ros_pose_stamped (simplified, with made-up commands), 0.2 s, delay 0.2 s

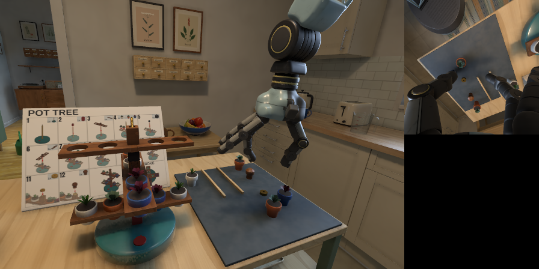R 567 -57 195, 3 4 -100, 72 70 5, 63, tips 0 -44 176, 30 124 157, 0 42 178, -30 125 157. Camera 285 389 399, 75 -59 -29, -60 -80 5
pose: {position: {x: 0.5667, y: -0.0573, z: 0.1953}, orientation: {x: 0.389, y: 0.921, z: 0.023, w: 0.007}}
gripper: {position: 0.0632}
thumb: {thumb_x: 0.0000, thumb_y: -0.0444, thumb_z: 0.1758}
index: {index_x: 0.0303, index_y: 0.1244, index_z: 0.1573}
middle: {middle_x: 0.0000, middle_y: 0.0422, middle_z: 0.1782}
ring: {ring_x: -0.0303, ring_y: 0.1247, ring_z: 0.1568}

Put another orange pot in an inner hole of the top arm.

pose: {position: {x: 0.5503, y: -0.0927, z: 0.1211}, orientation: {x: 0.417, y: 0.909, z: 0.019, w: 0.010}}
gripper: {position: 0.0640}
thumb: {thumb_x: 0.0000, thumb_y: -0.0454, thumb_z: 0.1758}
index: {index_x: 0.0303, index_y: 0.1244, index_z: 0.1575}
middle: {middle_x: 0.0000, middle_y: 0.0431, middle_z: 0.1782}
ring: {ring_x: -0.0303, ring_y: 0.1243, ring_z: 0.1568}
